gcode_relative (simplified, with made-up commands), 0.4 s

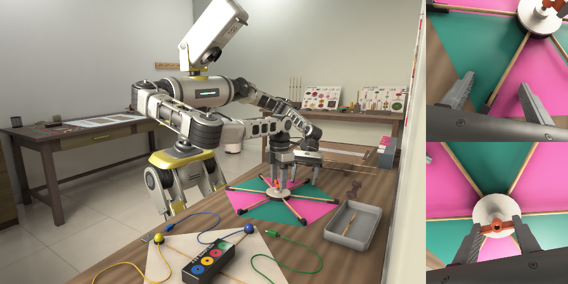R 371 89 54, 0 0 -100, 92 -39 0, 47. L 379 242 16, 18 -57 -80, -95 -30 0, 69. Base. Camera 877 -643 419, -74 63 -24, 66 75 -3

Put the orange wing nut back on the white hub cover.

T1 G91 G1 X-0.2 Y0.0 Z-6.0 A0.0 B0.0 C0.0 S38.8
T2 G91 G1 X0.0 Y0.0 Z0.0 A0.0 B0.0 C0.0 S68.4
